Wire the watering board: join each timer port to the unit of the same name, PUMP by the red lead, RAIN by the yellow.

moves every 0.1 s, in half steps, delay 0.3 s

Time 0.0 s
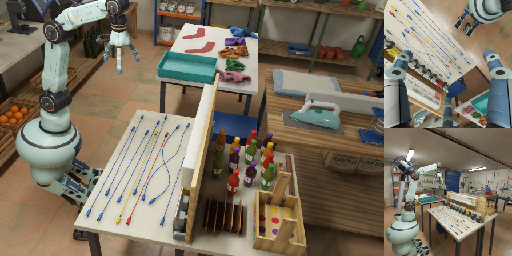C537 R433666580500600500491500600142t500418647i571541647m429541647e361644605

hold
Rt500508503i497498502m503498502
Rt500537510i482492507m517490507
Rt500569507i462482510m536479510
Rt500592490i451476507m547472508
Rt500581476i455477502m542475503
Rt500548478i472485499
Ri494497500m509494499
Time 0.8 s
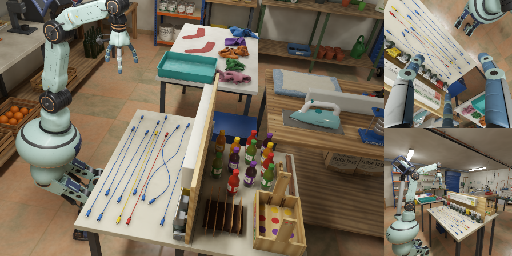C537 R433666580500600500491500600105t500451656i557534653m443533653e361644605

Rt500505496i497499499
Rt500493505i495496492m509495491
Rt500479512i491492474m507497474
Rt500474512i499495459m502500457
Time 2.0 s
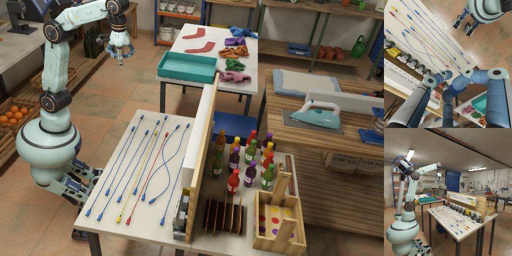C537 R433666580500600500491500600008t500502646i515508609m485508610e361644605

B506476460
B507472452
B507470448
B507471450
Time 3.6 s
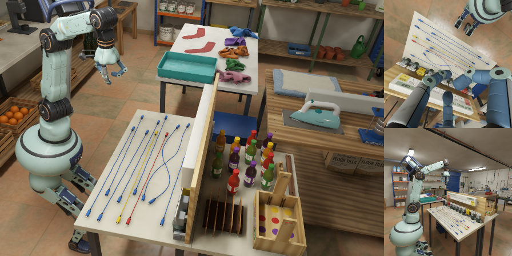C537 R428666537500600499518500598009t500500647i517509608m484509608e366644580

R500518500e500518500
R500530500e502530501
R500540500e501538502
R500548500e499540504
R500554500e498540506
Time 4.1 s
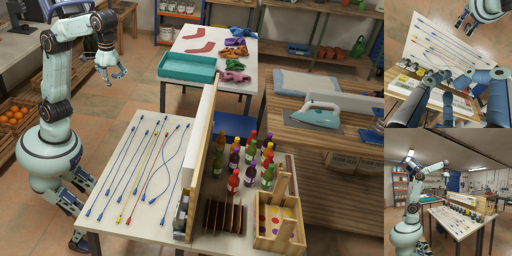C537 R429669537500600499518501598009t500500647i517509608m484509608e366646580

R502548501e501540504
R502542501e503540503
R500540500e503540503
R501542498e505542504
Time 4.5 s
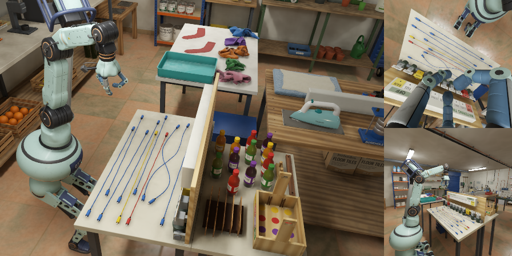C537 R429680537500600500518500598009t500500647i517509608m484509608e365654581

R502542499e506544502
R502542501e508544502
R500542500e507546504
R500542500e507546504
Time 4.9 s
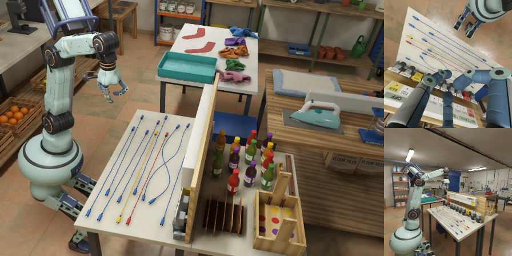C537 R429689537500600500518500598009t500500647i517509608m484509608e366664582

R500540500e507546504
R500538500e507544504
R500538500e507542506
R498536501e507542506
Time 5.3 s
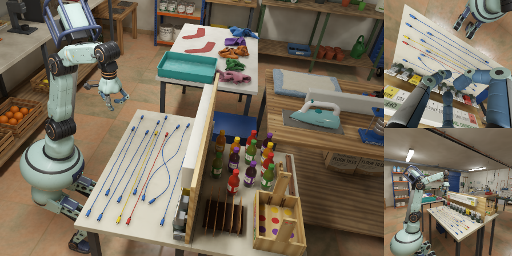C537 R429698537500600500518500598009t500500647i517509608m484509608e367674583

R498534501e507542506
R498528501e510542503
R498518499e506528502
R498508499e501512502
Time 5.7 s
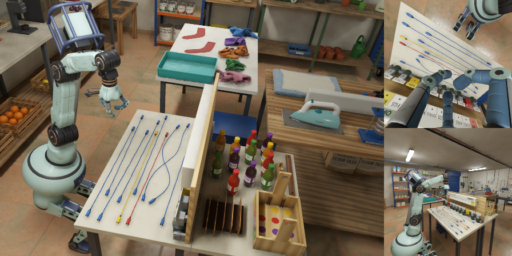C537 R429706537500600500518500598009t500500647i517509608m484509608e369683584

hold
hold
hold
hold
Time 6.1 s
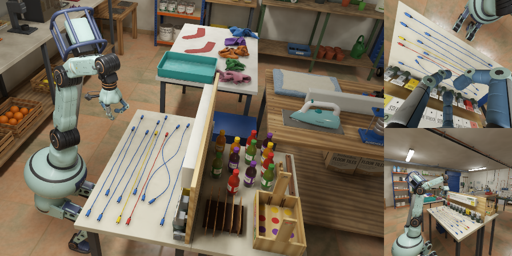C537 R428710537500600499518500598009t500500647i517509608m484509608e370689585

R517504513501494498500
R535510529499486498500
R553526545500472494500
R564544559499458489500
R572556565498450487500
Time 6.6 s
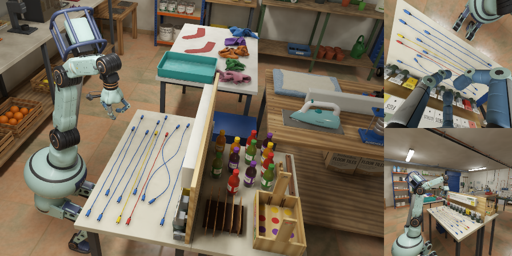C537 R430710538501600500516500599009t500500647i517509608m484509608e370689585

R574558568496448484500
R576562568494448484500
R576564568493450481500
R574564568493454481500
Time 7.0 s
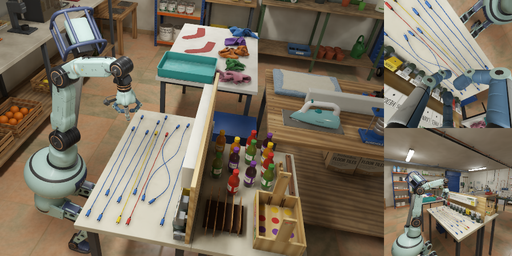C537 R445720551508600499483503598009t500500647i517509608m484509608e367689584

R573564570491454481500
R574564568488456478500
R574564568486458477500
R574564568485460479500
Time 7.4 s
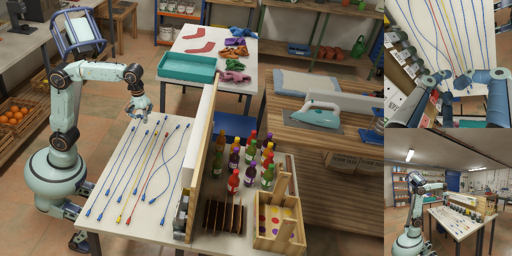C537 R462734566521598498449512585009t500500647i517509608m484509608e365688582

R574566568483462480500
R574566566483464480500
R574566566481466480500
R574564566481470480500
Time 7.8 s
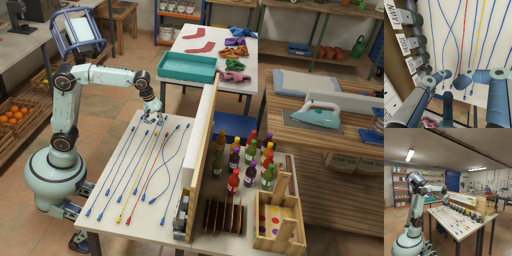C537 R479748581536593496429530563009t500500647i517509608m484509608e369689580

R574564566480472482500
R577566565480472482500
R578566561480476482500
R574562553482482484500
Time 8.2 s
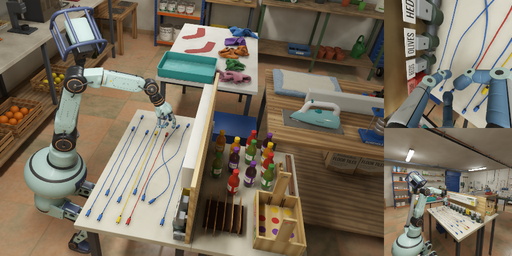C537 R493760594548588494422546542009t500500647i517509608m484509608e380692581

R568556545483486487500
R554544529488490490500
R536530511493494494500
R518514501
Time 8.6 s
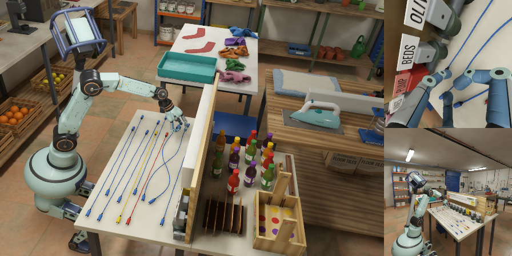C537 R512775609560580490422560518009t500500647i517509608m484509608e395698587

hold
hold
hold
R515514498
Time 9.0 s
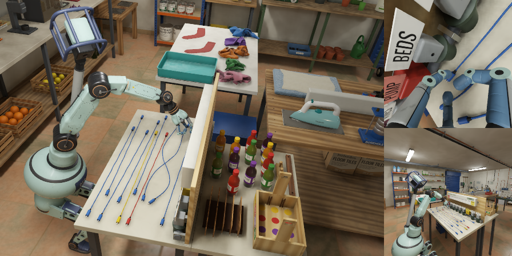C537 R519780612563577489424564512009t500500647i517509608m484509608e403703590

R528528498
R528538498
R517540499501500498500
R509536498
R502528499
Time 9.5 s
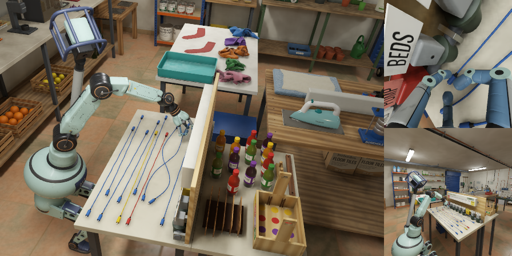C537 R522783612563577489424564512009t500500647i517509608m484509608e406705591

R500516500
R498508501
R486506504
R473506507
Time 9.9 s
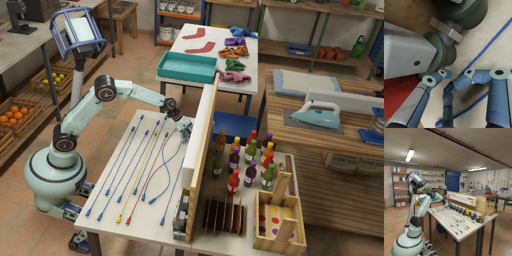C537 R524790612563577490424564512009t500500647i517509608m484509608e410708592

R469504507t500504498
R469500505
R482486505t500506497
R493466502
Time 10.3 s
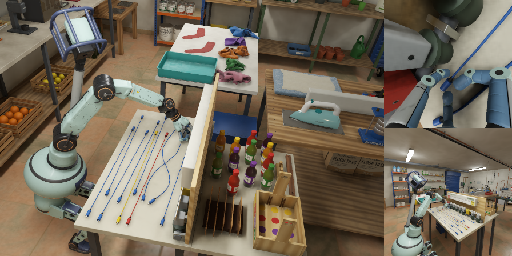C537 R521790612564576490425565512012t500496649i517509608m484509608e408706592

R493448502t500501500
R480440503t500499501
R458438506
R440446511t500499500
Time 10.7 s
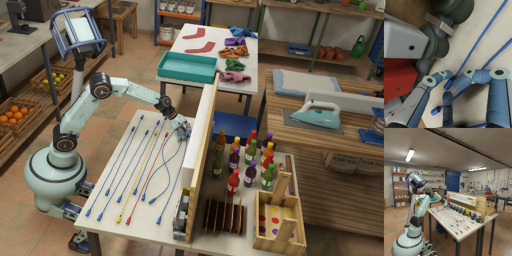C537 R517787613564576490425565512010t500502646i517509608m484509608e404703591

R438458511
R450470508
R463482506
R476490503
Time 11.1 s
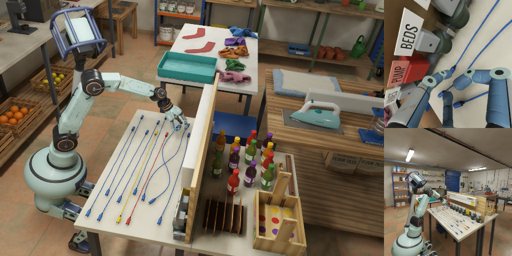C537 R509774615564576490425565512010t500501647i517509608m484509608e394698588

hold
R498498501
hold
hold
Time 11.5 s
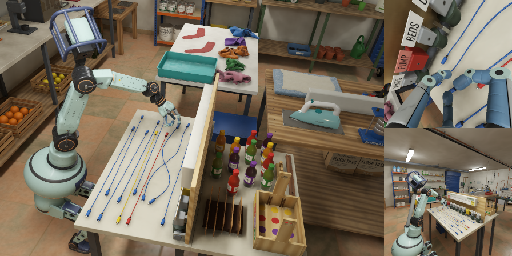C537 R500770616564576490425565512009t500500646i517509608m484509608e387694586

Rt500499500
Rt500488505i503502511m497502511
Rt500463509i517510531m482510531
Rt500441506i540523538m460524538
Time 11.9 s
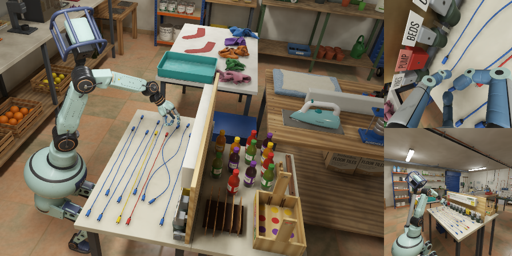C537 R500769616564576490425564512009t500500646i517509608m484509608e387694586

Rt500435497i549528527m451529527
Ri536521511m464521511
Rm482510500
Rt500488495i508505498m492505498
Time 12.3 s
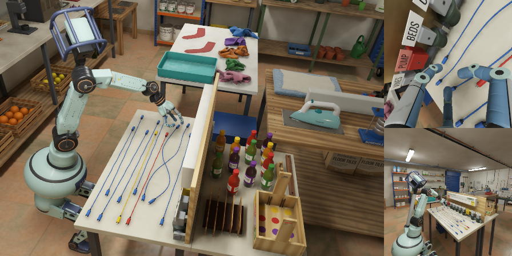C537 R500769616564576490425564512053t500468655i531518637m469518637e387694586

hold
Rt500501499i497498499m503498499
Rt500516500i490494500m510494500
Rt500515500i490494500
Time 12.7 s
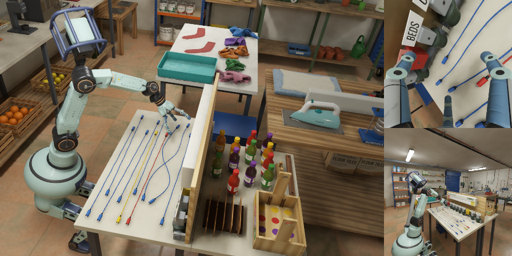C537 R500769616564576490425564512138t500424649i567538648m433539648e387694586

Ri491495500m509495500
Rt500504499i497498499m503498499
Ri497498500m503498500
Rt500497501i494497501m505497501
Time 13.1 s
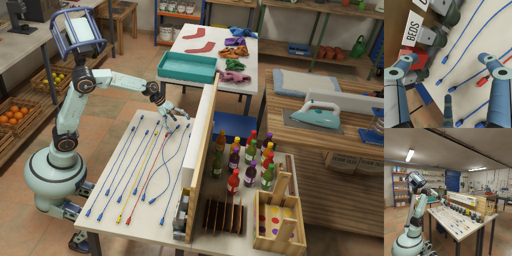C537 R500769616564576490425564512123t500432647i561535647m439535647e387694586

Rt500512502i476486500m523487500
Rt500501500i495497500m504497500
Rt500516500i484491499m517490499
Rt500494499i513508499m488507499
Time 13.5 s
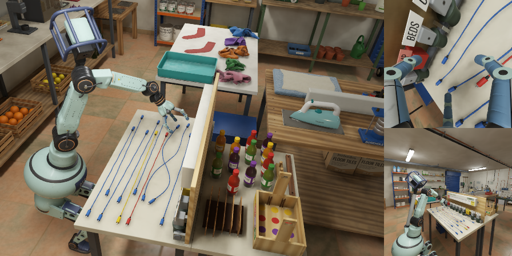C537 R500769616564576490425564512114t500435647i556532647m444532647e387694586

hold
Rt500491499
hold
hold
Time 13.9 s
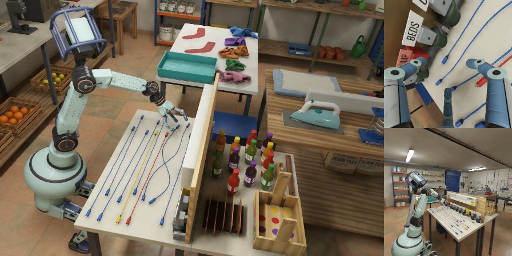C537 R500769616564576490425564512087t500444648i542524647m457525647e387694586

hold
hold
hold
Rt500508500i495497500m505497500
Rt500513500i489494500m510494500
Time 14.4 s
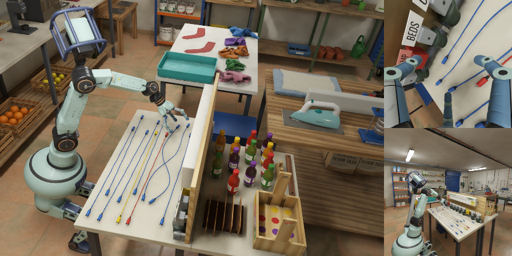C537 R500769616564576490425564512112t500436647i555532647m445532647e387694586

Ri489494500m510494500
Rt500507500i491494500m509495500
Rt500503500i496497500m504498500
Rt500502500i497498500m504498500
Rt500497500i493496500m507496500
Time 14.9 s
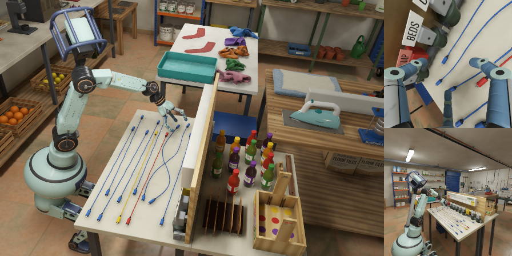C537 R500769616564576490425564512093t500447647i547528646m452528647e387694586

Rt500513498i478487495m523487495
R499500502t500506499i493496499m507496499
R499500510504504501500t500521497i480489495m519489495
R499500518510510501500t500503496i499499489m501499489
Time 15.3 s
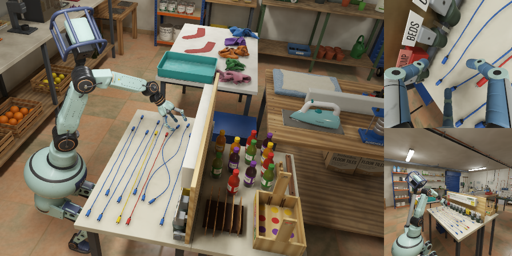C537 R500769616564576490425564512083t500449647i542524647m458524647e387694586

R499502518525520501500t500507493i497498488m503498488
R499504512537528501500t500505488i501501491m499500491
R498506508543534502500t500509491i495498497m504498497
R498506508544538505500i493497499m507496499
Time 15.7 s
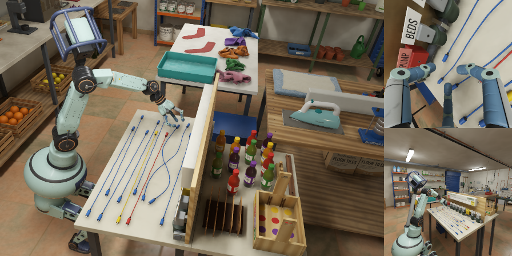C537 R500769618563577490425564517044t500465644i524514641m476514642e387694586

R500506508544538505500t500504498i494496500m509495500
R500506508542538506500t500505499i496497500m505497500
R498506508541538508500t500506500i496497500m504498500
R500504508541538510500t500505500
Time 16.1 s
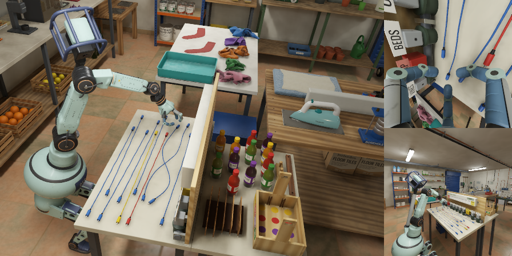C537 R499771621560580500434549558035t500472633i521512633m479512633e387694586

R500504506540540512500t500504500
R500506506540540512500t500504500
R500504506540540512500t500505497i492495495m508495495
R498504506538540513500t500512492i483490487m517490487
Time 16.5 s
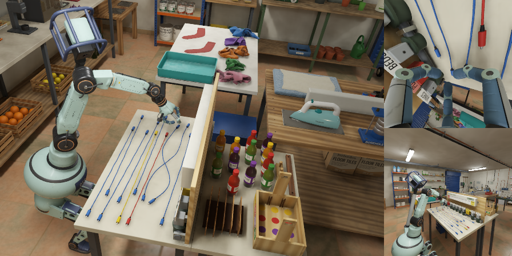C537 R499772623556582508451526583025t500477633i517509633m483510633e388695585

R498506506537540517500t500502499i497498498m503498498
R498506508537540517500t500498503i506504504m494503504
R500506506536540519500
R500506506536540519500m494504504
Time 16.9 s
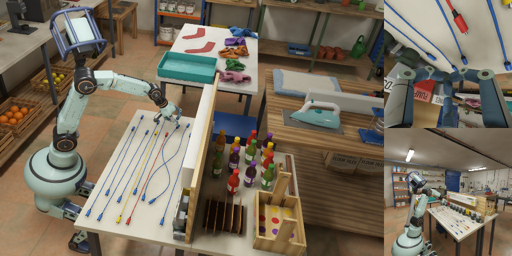C537 R499773625551584518483490598003t500487628i507503626m493504627e389695585

R500506506536540521500
R498506506535540523500
R501506504532540524500
R501506504532540524500
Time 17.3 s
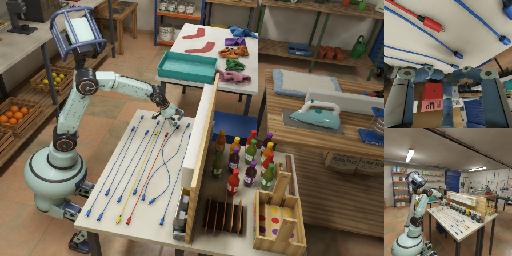C537 R498774626546585525512466593018t500482633i515508632m485508632e391696585

R501508504532540526500
R501508504529540527500
R500508506529540527500
R501508504529540529500
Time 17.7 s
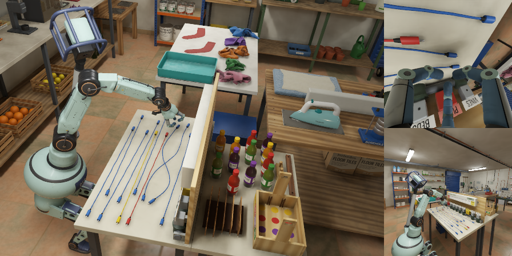C537 R498776628539585535550449570020t500482633i515509632m485509633e393697585

R501510502526540531500
R503512503526540533500
R501512502524538532500
R501512502523534530500
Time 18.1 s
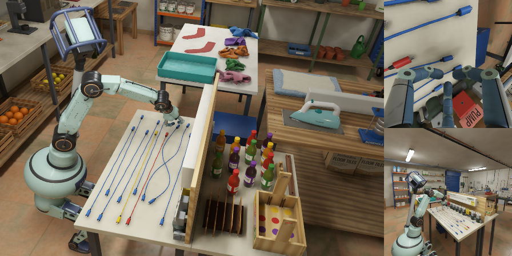C537 R498778629532585543578451538020t500482633i515509632m485509633e397699585

R501514504516524524500
R501516502510516515500
R501510502
hold
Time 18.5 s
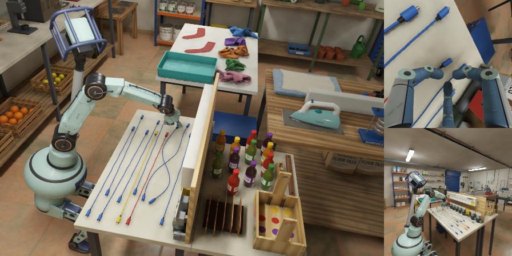C537 R498780630525583549594468507020t500482633i515509632m485509633e401701585

hold
hold
R505514512
R508528521
R510536522
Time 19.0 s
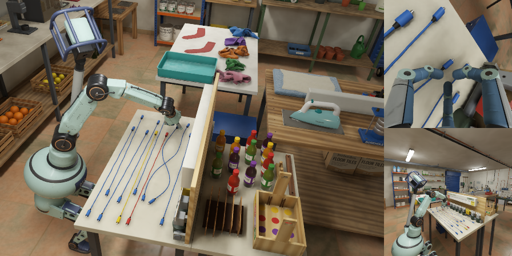C537 R498782630524583551596472501020t500482633i515509632m485509633e403702585

R508536515
R503534509
R501526502
R500514500
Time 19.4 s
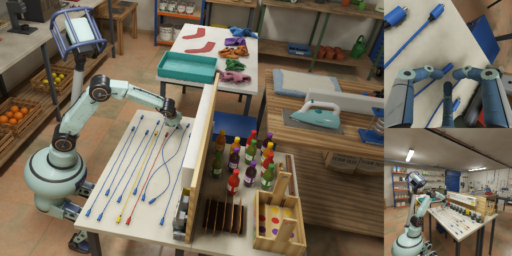C537 R500787634524583551596472502020t500482633i515509632m485509633e406704586

Rt500506500i496498500m504497500
hold
Ri496497500
Rt500499500i501500500m504497500
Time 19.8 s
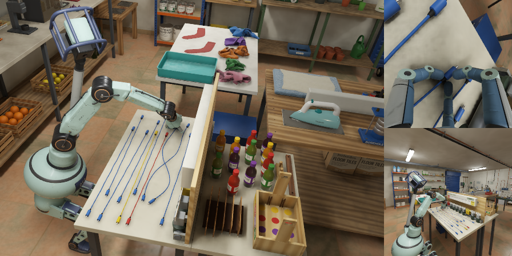C537 R500792635524583551596472501019t500483632i515509632m485510633e408706587

Ri501500500m504497500
Rt500503498i497498498m503498498
Rt500504498i494497497m504498496
hold
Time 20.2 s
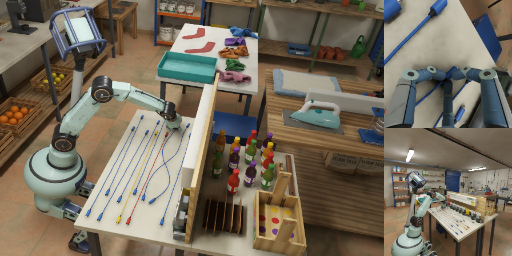C537 R500792635524583551596472501012t500486633i514508632m489506633e408706587

R502506501i496498499
R502498501m503498498
R502486501i499500502m502498499
R502472501i500500501
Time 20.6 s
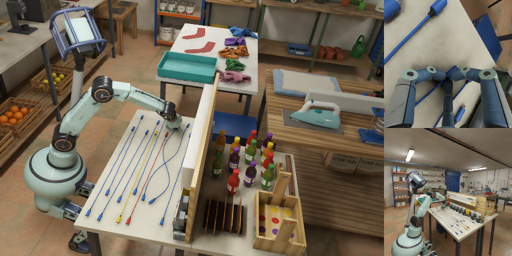C537 R500792635524583551596472501009t500487632i512507630m491506632e408706587

R500462500t500503499i497498499m503497498
R500458500t500504498m504496497
R500456500t500504498i496497497m505497496
R500472500t500505498i496498498m506496496
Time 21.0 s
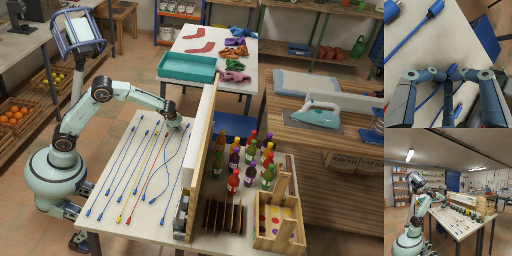C537 R501790635524583551596472501007t500488631i510506631m491506631e407705586

Ri496498498m506496496
Rt500505497i496498498m507495495
Rt500506496i495497497m508494494
R499498496500502500500t500507496i495497497m509493493
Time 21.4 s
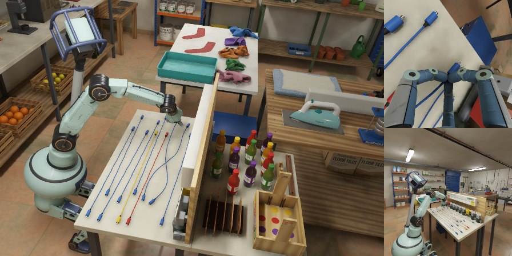C537 R500781635524583551596472501002t500490631i508504629m492505631e405704586

R497486476500506500500i494497496m510493492
R496476451499514502500t500508495i493496496m511492492
R490478420497528503500t500509494i492496494m512492490
R486486398495542503500
